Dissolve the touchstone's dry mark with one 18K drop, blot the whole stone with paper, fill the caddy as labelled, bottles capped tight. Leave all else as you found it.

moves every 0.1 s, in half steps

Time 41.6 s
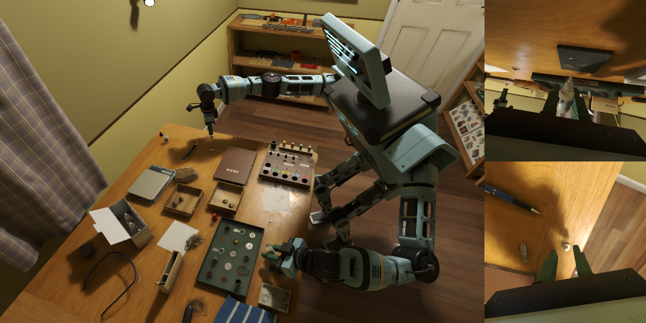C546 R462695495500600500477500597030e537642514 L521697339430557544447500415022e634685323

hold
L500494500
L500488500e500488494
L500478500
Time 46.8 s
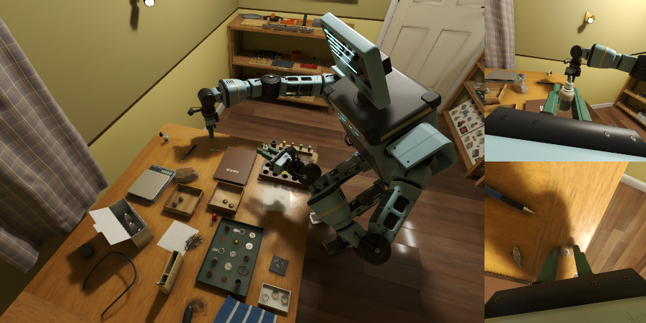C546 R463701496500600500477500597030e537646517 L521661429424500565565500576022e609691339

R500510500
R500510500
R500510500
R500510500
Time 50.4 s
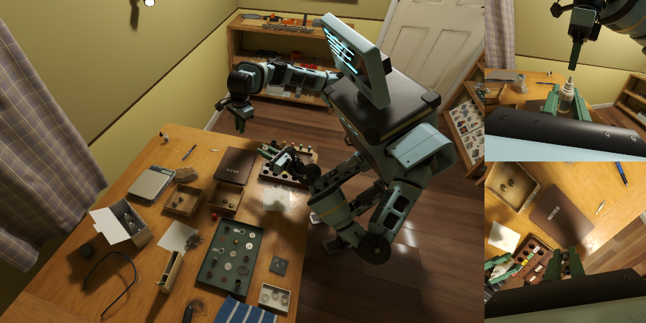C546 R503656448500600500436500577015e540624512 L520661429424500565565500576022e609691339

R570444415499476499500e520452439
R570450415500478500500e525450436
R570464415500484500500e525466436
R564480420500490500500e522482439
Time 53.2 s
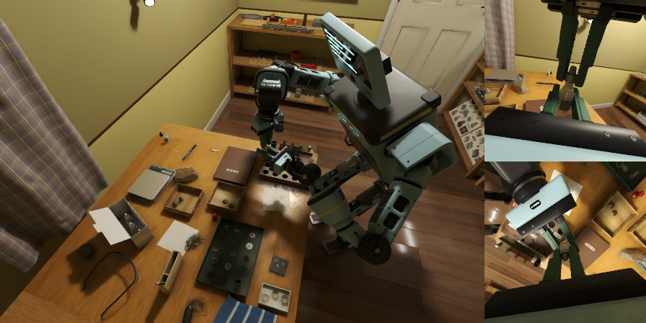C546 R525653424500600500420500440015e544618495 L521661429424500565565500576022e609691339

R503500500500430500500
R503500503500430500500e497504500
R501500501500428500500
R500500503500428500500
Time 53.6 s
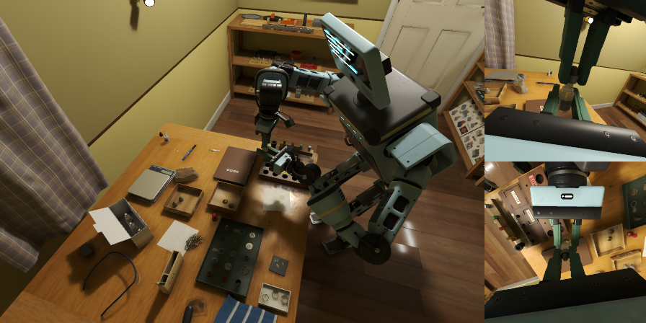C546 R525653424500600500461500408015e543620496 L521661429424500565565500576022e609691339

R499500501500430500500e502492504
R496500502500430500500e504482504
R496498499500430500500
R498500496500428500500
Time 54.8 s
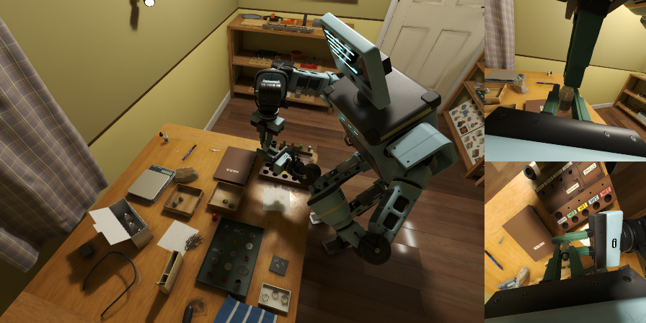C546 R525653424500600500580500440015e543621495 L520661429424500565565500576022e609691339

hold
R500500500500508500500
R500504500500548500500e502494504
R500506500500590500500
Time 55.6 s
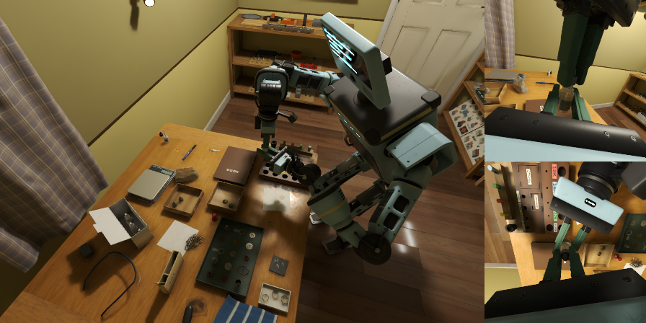C546 R525654424500600500494500400015e544619496 L520661429424500565565500576022e609691339

R499502501501614501500
R499502501501614501500
R500502500500614500500e504488504
R500504500500614500500
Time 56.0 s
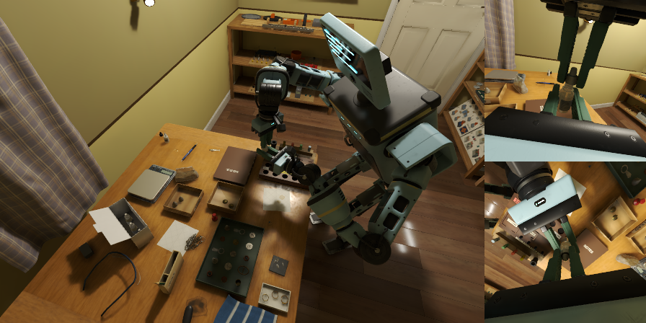C546 R525654424500600500415500448015e545616496 L520661429424500565565500576022e609691339

R500504500500614500500
R500504500500614500500e506486503
R500504500500614500500
R501504501500614500500
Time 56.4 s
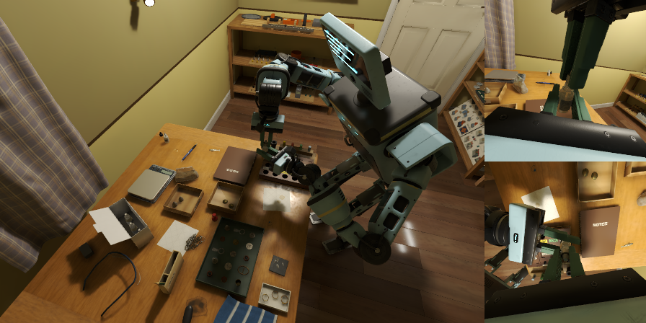C546 R525654424500600500404500529015e546613497 L520661429424500565565500576022e609691339

R500504500500614500500e507484501
R500504500500614500500
R500504500500614500500e508482500
R500504500500614500500
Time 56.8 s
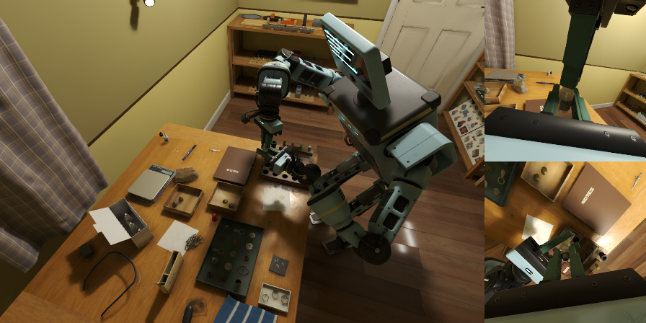C546 R525654424500600500460500591015e547609497 L520661429424500565565500576022e609691339

R500504500500614500500
R500504500500614500500e510482498
R500506500500614500500
R500504500500614500500e511480497
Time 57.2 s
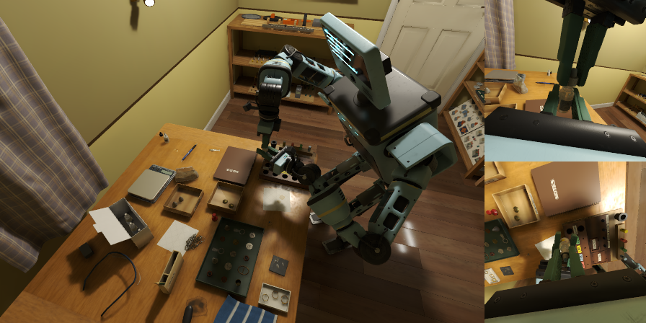C546 R525654424500600500543500590015e549605497 L520661429424500565565500576022e609691339

R499506501500614500500
R499506501500614500500e514478494
R501506501500614500500
R500504500500606500500
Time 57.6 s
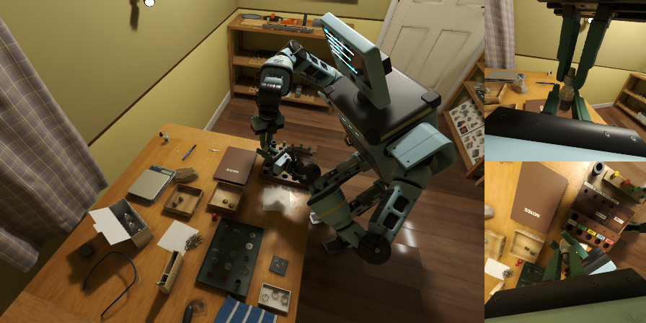C546 R525654424500600499596500528015e552601496 L521661429424500565565500576022e609691339

R501504501501566499500
R500506500
hold
hold
R500500500500500500500
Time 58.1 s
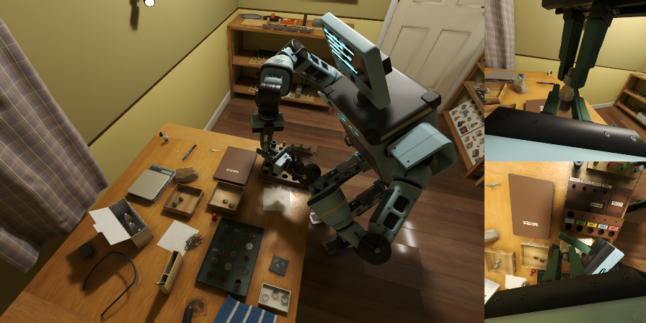C546 R525654424500600500600500508015e553600495 L520661429424500565565500576022e609691339

hold
hold
hold
R500500500500500500500
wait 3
R500500500500500500511 L500500500500500500490
hold
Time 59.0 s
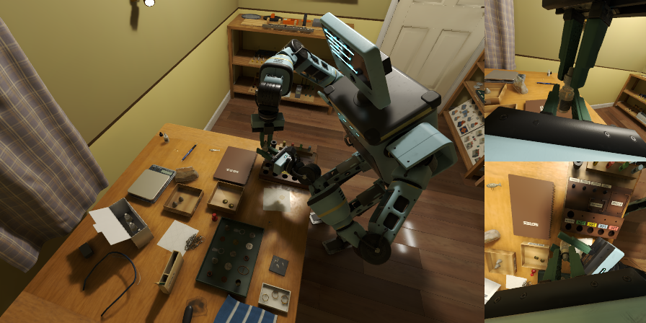C546 R525654424500600500600500508018e553600495 L520661429424500565565500576022e609691339

hold
hold
hold
R501502499500468500500e487518505
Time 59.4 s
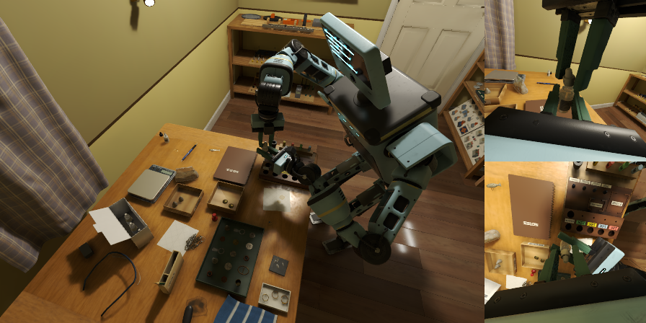C546 R525654424500600500600500508026e553600495 L520661429424500565565500576022e609691339

R503506500500420500500
R501508501500392500500
R500504500500386500500
R500500500500384500500e489518500
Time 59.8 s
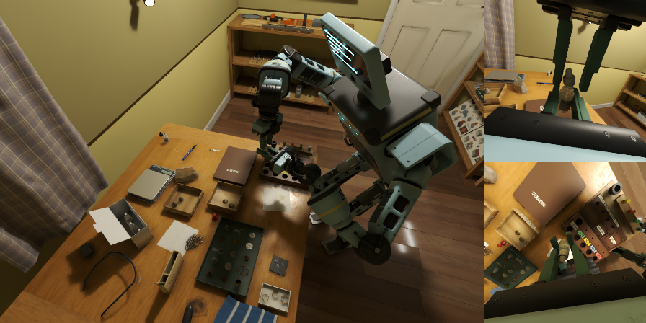C546 R525655424500600500563500578026e549606497 L520661429424500565565500576022e609691339

R500500500501382499500
R500500500501384499500
R500502500500384500500e490520502
R499500501500384500500
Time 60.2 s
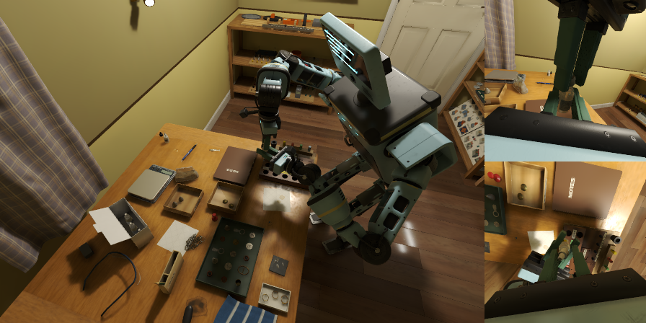C546 R525655424500600500480500598026e547610497 L520661429424500565565500576022e609691339

R501500501500384500500e493514499
R500500500500386500500e496508499
R500500500500390500500e499502499
R500500500500392500500
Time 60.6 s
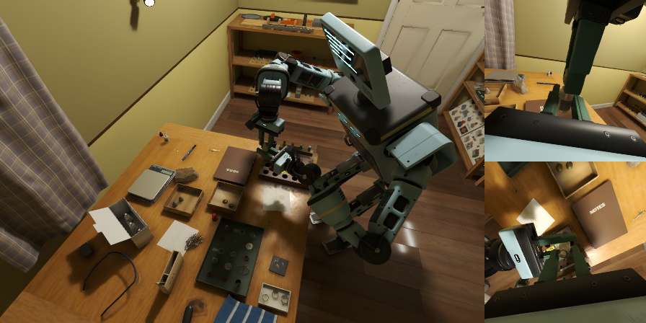C546 R525655424500600500414500551026e546612497 L520661429424500565565500576022e609691339

R500500500500388500500
R500500500500384500500e494514497
R500500500500386500500
R501500499501384501500e497510497
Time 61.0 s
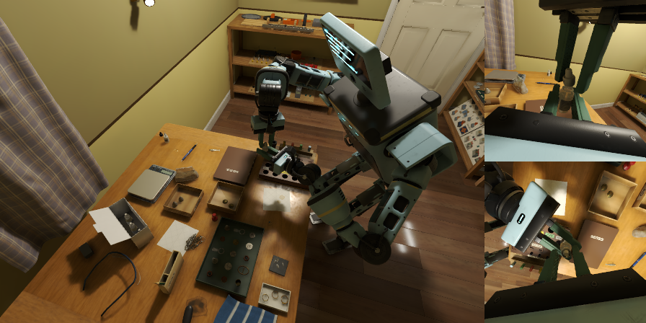C546 R525655424500600499402500478026e544616497 L520661429424500565565500576022e609691339

R500502500501384501500
R500500500500382500500
R500500500501382499500e498508496
R500500500501382499500
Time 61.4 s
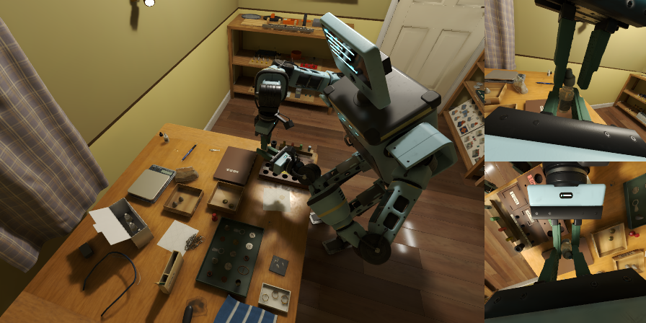C546 R525655424500600500454500411026e544618496 L520661429424500565565500576022e609691339

R501500499500384500500
R500500500500384500500e497510500
R500500500500382500500
R500500500500406500500
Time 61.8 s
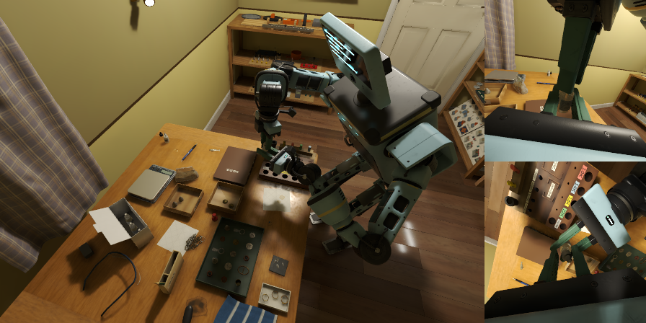C546 R525655424500600500547500412026e543621495 L521661429424500565565500576022e609691339

R499502499500452500500
hold
hold
hold
R500500500500500500473
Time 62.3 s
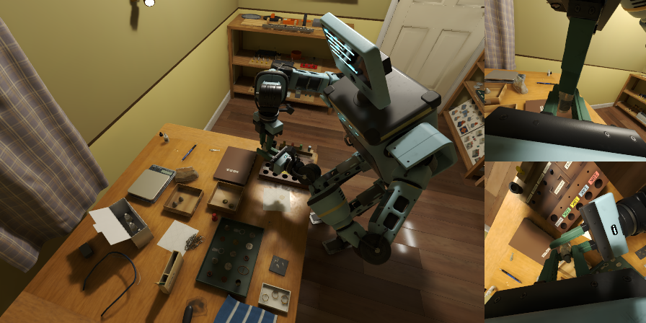C546 R525655424500600500557500418026e543622495 L520661429424500565565500576022e609691339

hold
hold
hold
hold
hold
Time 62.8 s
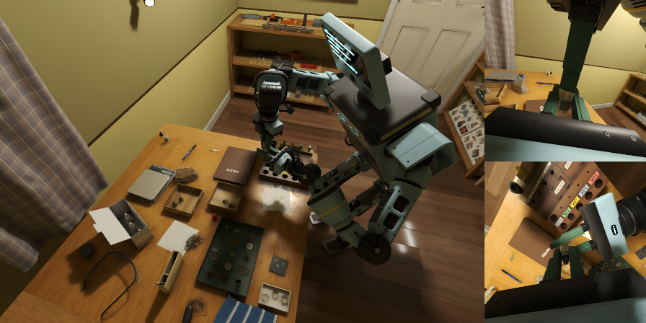C546 R525655424500600500557500418015e543622495 L520661429424500565565500576022e609691339

R501500501500520500500e502492504
R501500501500564500500
R500500500500596500500
R499500499500606500500e504488504
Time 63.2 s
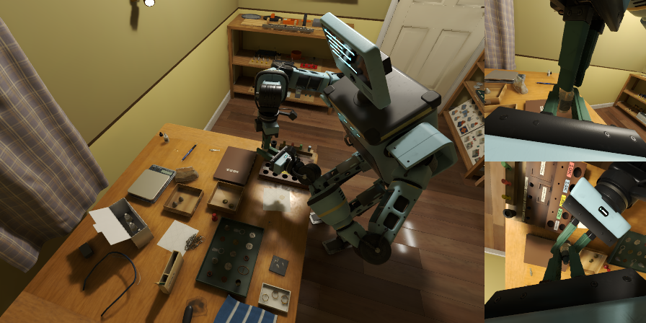C546 R525655424500600500520500402015e543621496 L521661429424500565565500576022e609691339

R500500500500608500500
R499500501500610500500
R499500501500608500500e503490503
R499500501500608500500 L500500500
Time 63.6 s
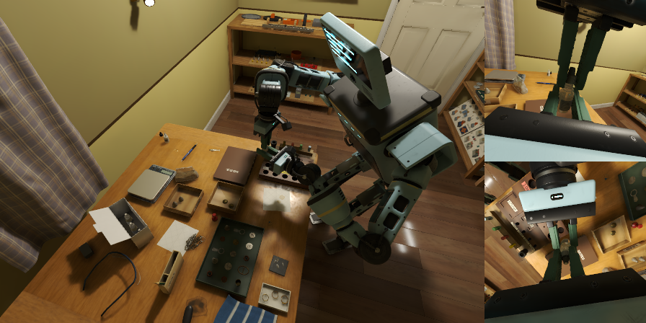C546 R525655424500600500435500424015e544618496 L520661429424500565565500576022e609691339

R501500501501608501500
R501500501500608500500e504486501
R501500499500608500500
R500500500500608500500e506484500
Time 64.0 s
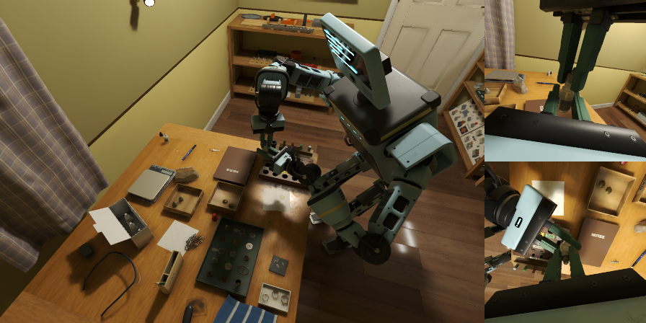C546 R525655424500600500401500485015e545616497 L521661429424500565565500576022e609691339

R500500500500608500500
R500500500500610500500
R500502500500608500500e507484501
R500500500500608500500
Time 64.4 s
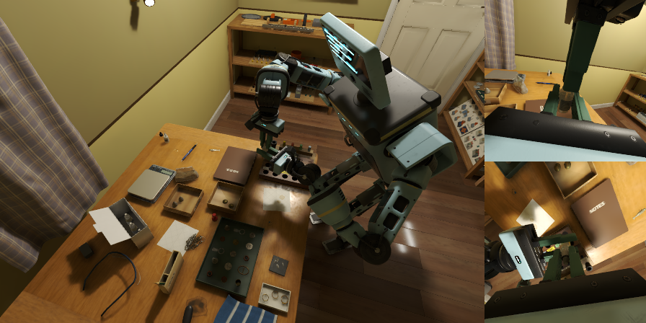C546 R525655424500600500427500569015e546613497 L520661429424500565565500576022e609691339

R500500500499608501500
R500500500499610501500e507482501
R500500500500600500500
R500500500500580500500
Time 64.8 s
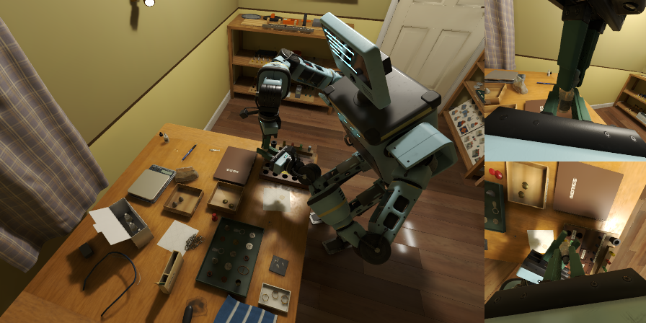C546 R525655424500600500487500599015e547609497 L521661429424500565565500576022e609691339

R500502500500566500500e506490500
R500500500500560500500
R500500500500560500500
R500500500500560500500e507488501
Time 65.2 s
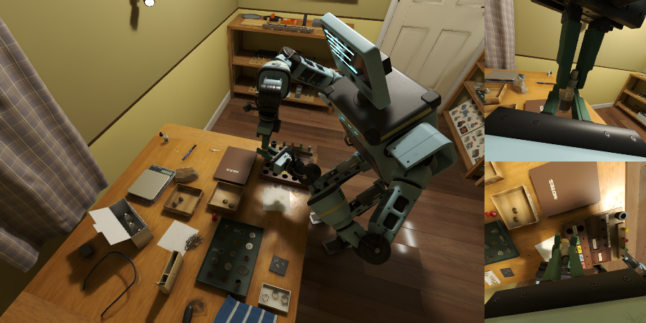C546 R525655424500600500540500592015e548607497 L521661429424500565565500576022e609691339

R500500500500560500500
R500500500500560500500
R500502500500560500500
R500502500500562500500
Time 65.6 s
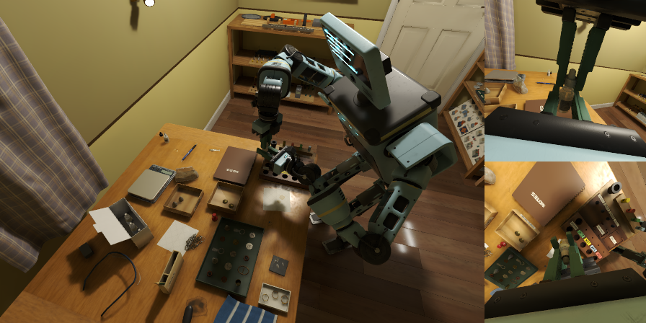C546 R525655424501600500572500569015e550605496 L521661429424500565565500576022e609691339

R500500500500560500500e499502501
R500500500500560500500
R500502500501560501500
R500502500501560501500
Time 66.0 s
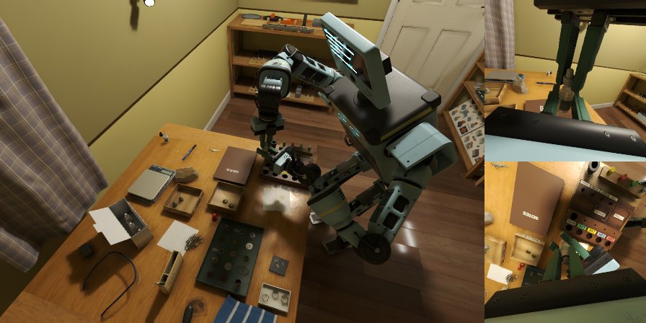C546 R525655424500600500597500525015e550605496 L521661429424500565565500576022e609691339

R500500500499548501500
R500500500499524501500
R500500500500506500500
R500502500
